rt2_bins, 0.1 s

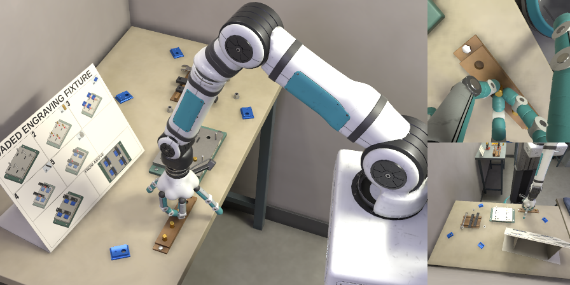R 534 -161 30, 0 1 -100, 19 98 1, 7, tips 0 -11 146, 100 -32 140, 7 10 147, -7 9 146, -100 -33 139. Base. Camera 247 917 1364, 13 -70 -70, -98 -19 1

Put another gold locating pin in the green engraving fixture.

0 128 128 128 128 128 128 255 128 128 128 125 129 129 128 128 128 128 128 128 131 129 129 128 128 128
